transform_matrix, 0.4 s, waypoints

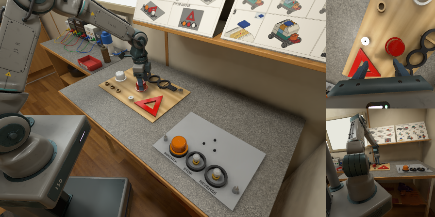R 399 419 863, -1 -1 -100, 11 99 -1, 72. Base. Camera 559 -289 1355, -7 73 -68, 100 5 -5
matrix: -0.994 0.106 -0.006 0.399 0.106 0.994 -0.012 0.419 0.005 -0.013 -1.000 0.863; gripper: 0.072
base: 0.000 0.000 0.000

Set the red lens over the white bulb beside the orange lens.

matrix: -0.994 0.105 0.003 0.372 0.105 0.994 -0.011 0.472 -0.005 -0.011 -1.000 0.852
